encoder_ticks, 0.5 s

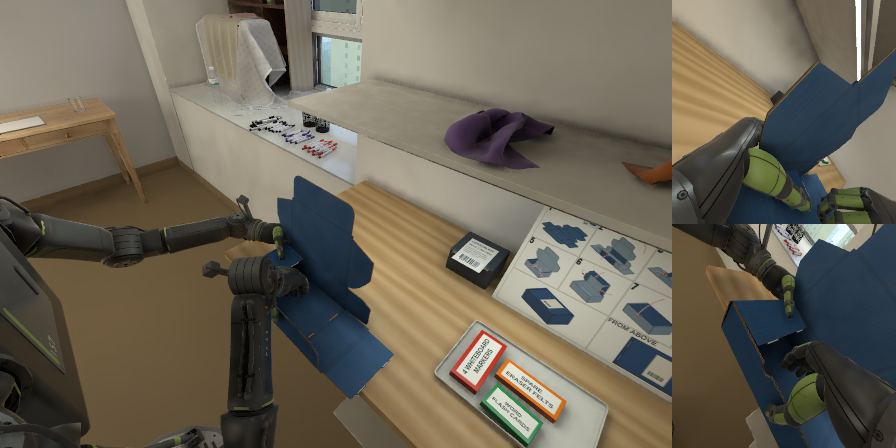R joints 30 13 -36 116 23 -96 14, 444 -41 927, -1 -5 -100, 84 54 -3, 61, tips 16 10 125, 21 85 126, 4 88 125, -13 84 121, -27 86 109. L joints 34 24 -32 66 125 -46 -3, 574 62 951, -16 -99 -6, -99 16 0, 96, tips 19 10 123, 21 -106 124, 4 -106 126, -13 -107 122, -28 -102 103. Torso joints 456. Base. Camera 229 -463 1518, 53 59 -61, 75 -66 1
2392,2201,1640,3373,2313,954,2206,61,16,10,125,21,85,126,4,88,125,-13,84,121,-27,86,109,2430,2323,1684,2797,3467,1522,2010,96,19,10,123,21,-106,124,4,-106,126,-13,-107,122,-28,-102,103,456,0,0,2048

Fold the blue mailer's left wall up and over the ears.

2601,2183,1556,3220,2636,991,1986,60,15,9,125,21,85,126,4,84,125,-13,85,121,-27,86,109,2429,2322,1687,2793,3468,1519,2002,96,13,7,123,21,-106,124,4,-106,126,-13,-107,122,-28,-104,102,456,0,0,2048
